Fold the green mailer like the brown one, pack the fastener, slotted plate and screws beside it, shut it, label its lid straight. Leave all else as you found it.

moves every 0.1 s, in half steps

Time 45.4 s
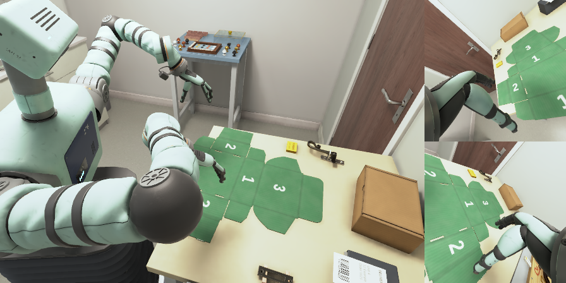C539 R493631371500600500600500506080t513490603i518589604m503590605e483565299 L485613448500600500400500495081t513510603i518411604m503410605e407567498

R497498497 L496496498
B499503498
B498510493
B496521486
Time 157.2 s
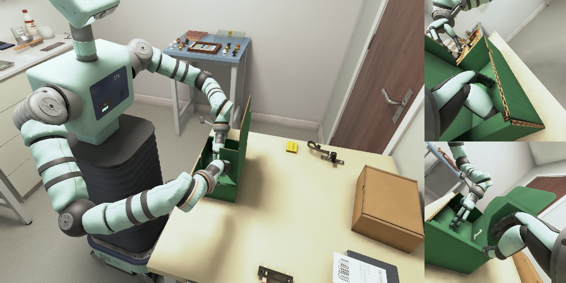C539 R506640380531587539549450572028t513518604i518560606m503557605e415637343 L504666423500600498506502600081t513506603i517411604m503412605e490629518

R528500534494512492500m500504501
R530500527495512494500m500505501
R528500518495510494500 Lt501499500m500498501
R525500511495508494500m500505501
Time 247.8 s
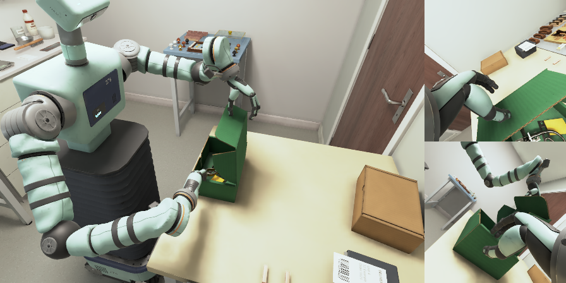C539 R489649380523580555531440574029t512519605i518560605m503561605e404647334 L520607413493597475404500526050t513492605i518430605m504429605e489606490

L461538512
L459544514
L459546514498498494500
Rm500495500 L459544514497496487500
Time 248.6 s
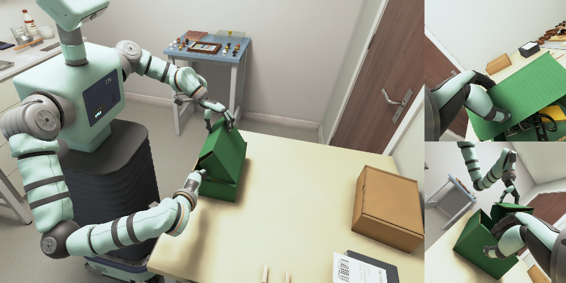C539 R489649380523580555531440574029t512519605i518560605m503561605e404647334 L505624418517594469405524520051t513493604i518430605m504429605e483625501

L474548509493492477500
L478548508495494478500
L482544507495494478500
Rm501496500 L484540506496494480500
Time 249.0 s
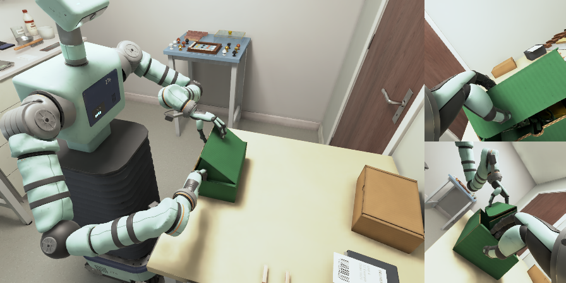C539 R489649380523580555531440574029t512519605i518560605m503561605e404647334 L501634420534588466410540513053t513494604i518430605m504428605e478634505

L488536505496496485500t500497500
L493530504498498491500t500496500m499502500
L497522503499498496500t501494500i500503500
L500514503t501491500i500505500m500504500
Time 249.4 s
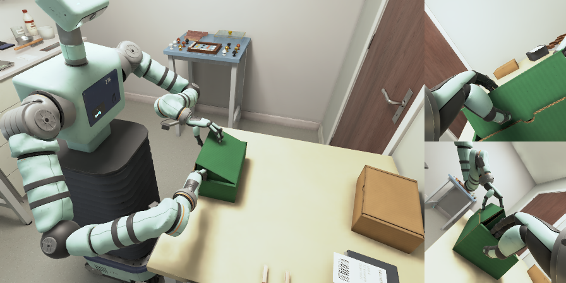C539 R489649380523580555531440574029t512519605i518560605m504561606e404647334 L498640420542584465413548510054t512495604i518431605m504427605e475638507

Rm500495499 L501508502
Li500503500
hold
hold
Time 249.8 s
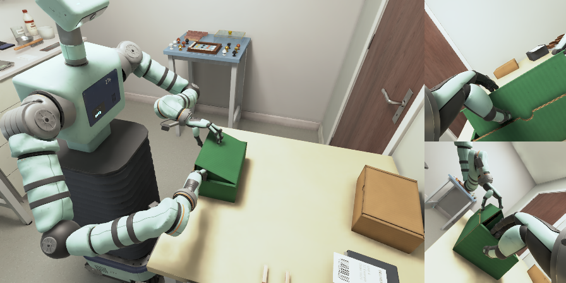C539 R489649380523580555531440574029t512519605i518560605m503561605e404647334 L498641420542584465413548510052t512494604i518432605m504427605e474639508

L488496489500500500500t500496500i500501500m500502500
L475492479t500501500i499500500m500500501
L470490486501500502500i500499500m500499500e491514471
L472492500501500504500t500505500i500498500m500498500
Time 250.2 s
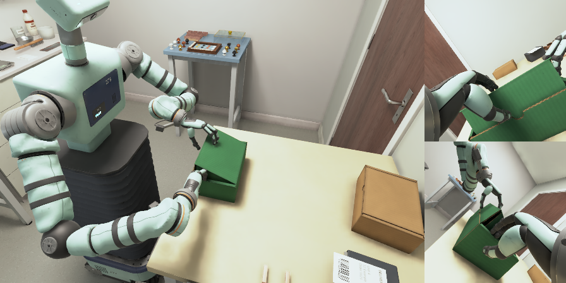C539 R489649380523580555531440574029t512519605i518560605m504561605e404647334 L493640418542584466413548511054t512494604i518429605m504425606e473641503

L474498506501502507500t500504500i500498500m500498499
R498502501 L477506509502502509500t500504500i500499500m500499500
R497496500 L481516508503502510500t500502500
R496486493 L487526506503504510500m500501500
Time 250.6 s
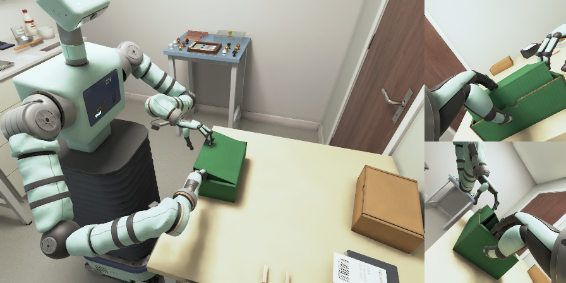C539 R489649380523580555532441574029t512519605i518560605m503560605e404646334 L489642419536587466410542512061t512497604i518427605m504421605e470645502

R491472471 L491528505503504510500e499500514
R485464458m500502500 L491526505503502510500m500502500e500498513
R488476471m500504500 L493522504502502509500m500503500
R495490491 L494518502502502509500
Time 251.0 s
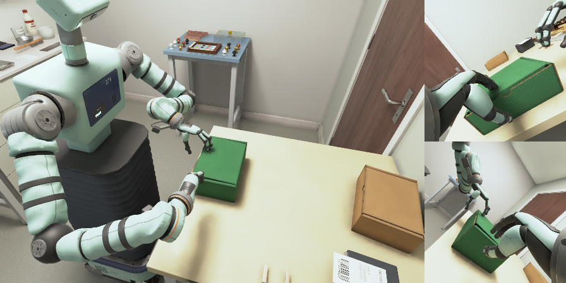C539 R487644373523581554532441574029t512519605i518560605m504559605e403643329 L487648420529590468408535516061t512498604i518427605m504421605e469645505

L497514503m500504500
L500510503
L500502503
R498498501 L498496501m499504500
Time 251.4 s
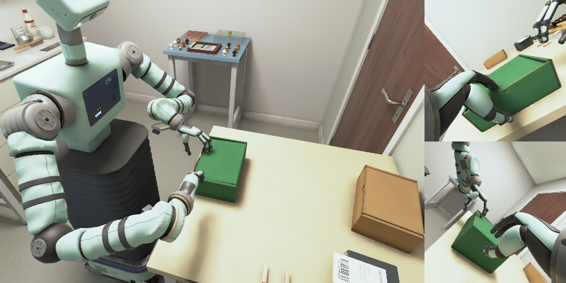C539 R487644373523581554532441574029t512519605i518560605m504561605e403642329 L487650420527591468407534516061t512498604i518427605m505421605e469646506

L500492500
L501490502
L500490503i500499500m500501500
L498490501i500497500
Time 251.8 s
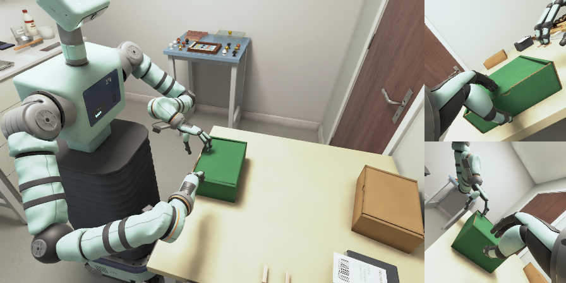C539 R487644373523581554532441574029t512519605i518560605m504561605e403642329 L487649420527591468407533516059t512498604i518427605m504425605e469646505

L498490501m500499500
L498490501
L500488503
L501482502t501499500
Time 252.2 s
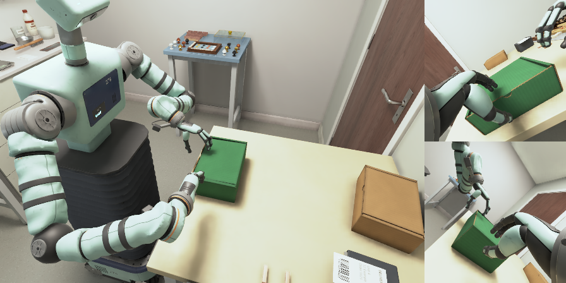C539 R487644373523581554532441574029t512519605i518560605m504561605e403642329 L488647420527591468407533516061t512498604i518425605m504425605e469646504

L506468500e511490488
L507458499e514488483
L504470499
hold
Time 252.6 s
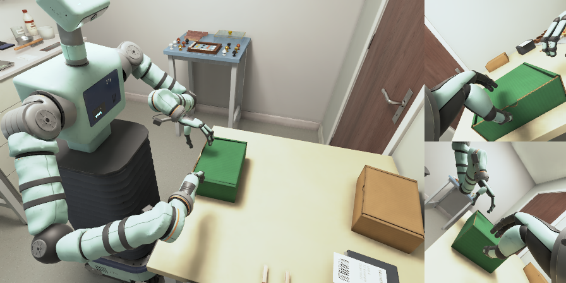C539 R487644373523581554532441574029t512519605i518560605m504561605e403643329 L489640419527591468407533516060t513497604i518425605m504424605e471644501

hold
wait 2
R515486493475514489500t500502500i500497500m500498500 L502462509500504500500
R531478484450526482500t501504499i500498500m500499500 L509430516502510499500
R537474482444530480500t501514497i499492498m500496499 L519446529505526496500
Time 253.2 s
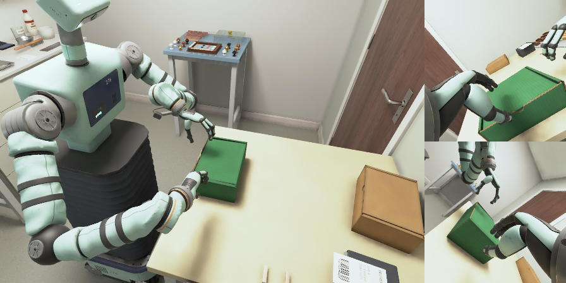C539 R491642370533587536536453581026t512520604i518559605m504559605e403640327 L490633421526591468408533520060t513497604i518425605m504424605e472643500

R538474483442532478500t500501500i500499500m500500501e518474487 L529474544509544492500
R540474485442532478500t501508499i500494499m500497500e525480495 L535488554512552492500
R541476484442532478500t500494501i500503501m500500501e530482501 L536492556511554491500
R540480482441532477500e536488509 L535494554511554491500
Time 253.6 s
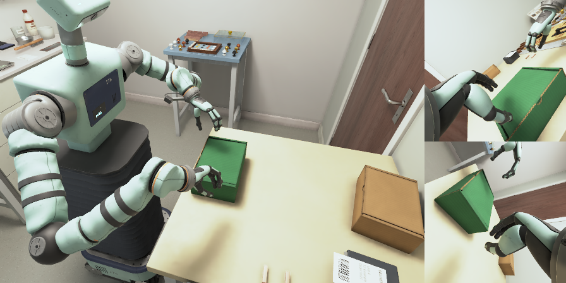C539 R501638365550586488551483584016t513527603i518554605m504557605e408635325 L497630430519592467423535553060t513497604i518425605m504424605e475629525

R539484481441532477500e541498518 L535494554511554491500
R540488479442532478500e544506528 L537494553509554492500
R543492479442530481500 L538494551509554492500
R540496479441510498500 L538494551511554491500
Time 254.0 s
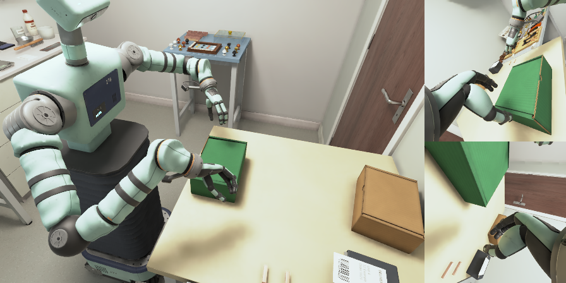C539 R509635359554566447566505575024t513521604i517558605m504558606e417635330 L504629440512594468449534579060t513497604i518425605m504424605e471618543

R536500480442492518500 L536494548511550491500
R534504479442484528500 L520492530506530495500
R533506477443480532500
R532506476443480535500 L497498500500502500500
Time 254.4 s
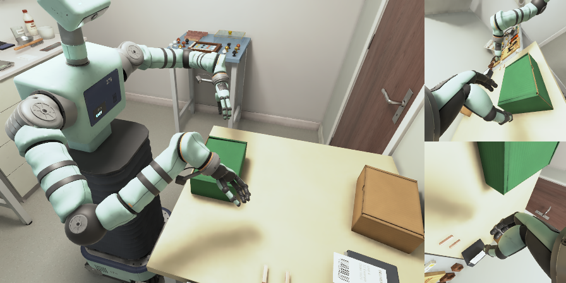C539 R519635353552541425556550566024t513521604i517558605m504558606e428625332 L510629449508595470475531592060t513497604i518425605m504424605e470613546

R533508477443480532500 L496498498
R533510480443478532500
R533512477445480534500
R532512476445480534500
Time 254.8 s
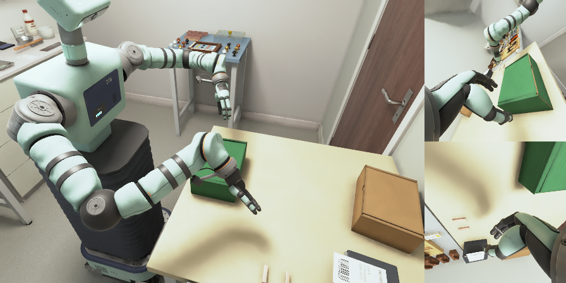C539 R526637349556523420533582546024t513521604i517558605m504558606e437618337 L510629449508595470475531592060t513497604i518425605m504424605e470613546

R532512476443480532500
R532512476445480531500
R527512477449480530500
R515506487469486519500
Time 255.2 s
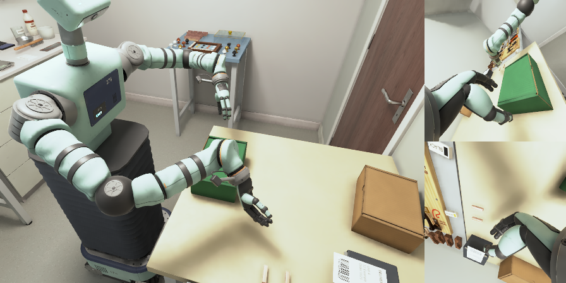C539 R535640343566502425502600505024t513521604i517558605m504558606e443614343 L510629449508595470475531592060t513497604i518425605m504424605e470613546

R503498495488496505500
R497498500
hold
hold
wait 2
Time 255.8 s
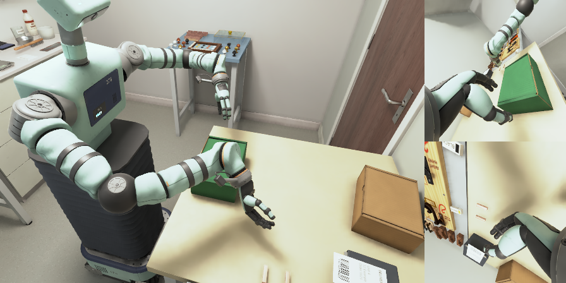C539 R536640342567500426500600500024t513521604i517558605m504558606e444614344 L510629449508595470475531592060t513497604i518425605m504424605e470613546

L496498495
hold
hold
L497496500
hold
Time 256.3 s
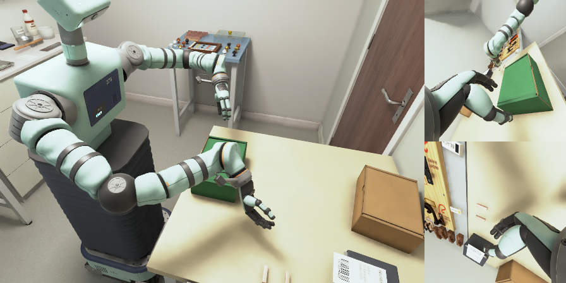C539 R536640342567500426500600500024t513521604i517558605m504558606e444614343 L510629448508595470475531592060t513497604i518425605m504424605e470613546

Lt504498501i500497500
Lt525485500i501488498m500493501
Lt543463490i503472489m500477500
Lt542444474i504465482m500459490
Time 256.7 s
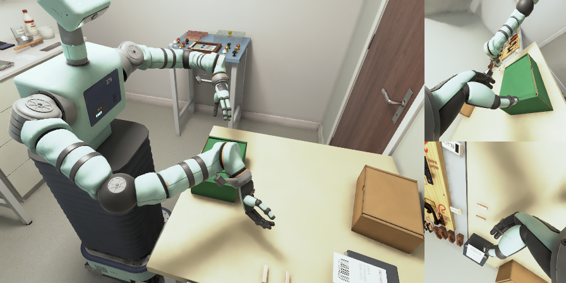C539 R536640342567500426500600500024t513521604i517558605m504558606e444614343 L510629448508595470475531592056t547475602i520405600m504409606e470613546

Lt517436462i503472483m500458482
Lt493448466m500471482
Lt484469478i501492493
Lt489488492i499499499m500497496
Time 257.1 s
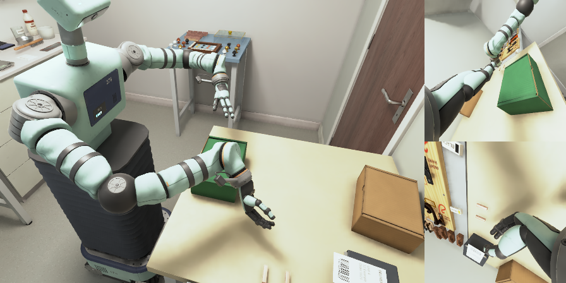C539 R536640342567500426500600500024t513521604i517558605m504558606e444614343 L510629448508595470475531592027t554417564i522383585m504373588e470613546

Lt495503504i495518514m499517512
Lt495517510i492546523m499557517
Lt487529511i494567517m501583491
Lt477536503i498559505m502568466
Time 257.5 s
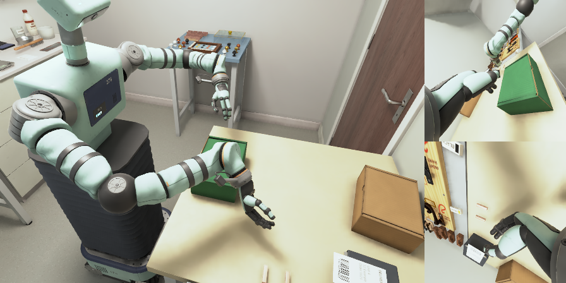C539 R536640342567500426500600500024t513521604i517558605m504558606e444614343 L510629448508595470475531592000t543429573i514424607m502429603e470613546

Lt476531496i500535498m503534460
Lt483521494
Lt492510496
Lt495505498i501504499m500501497
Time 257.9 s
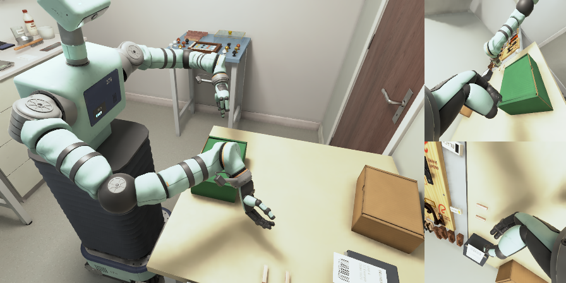C539 R536640342567500426500600500024t513521604i517558605m504558606e444614343 L510629448508595470475531592000t520461569i514457605m505463563e470613546

Lt498502498i500503499 B503497502
Lt498501499i500502499 B512489507
Lt499501499 B524478514
B533471519
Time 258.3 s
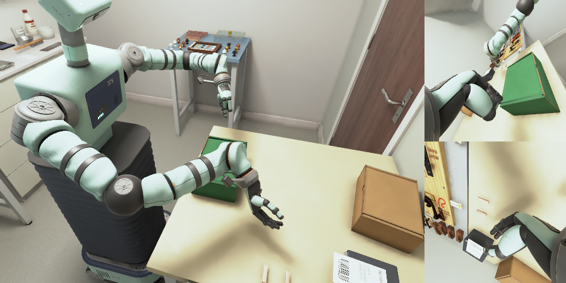C539 R543639340569499428501600499024t513521604i517558605m504558606e450614339 L514629445509595470473532591000t518463567i515461604m505464562e472613541

B536469520
Li500499500 B532471517
R495490507500500500500 Li500499500 B523479513
Li500499500 B511490506
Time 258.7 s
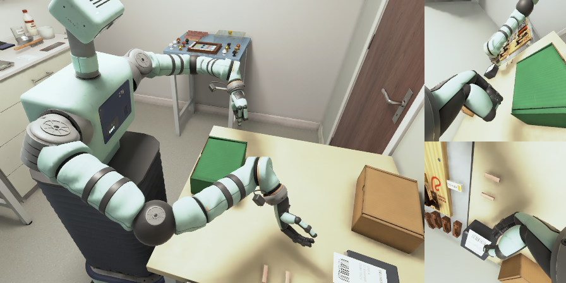C539 R559642331572501431499600501024t513521604i517558605m504558606e466614327 L525630435509595471468530590000t518463568i515462604m505464562e476613531

Li500498501
hold
Li500499500
Li499499500
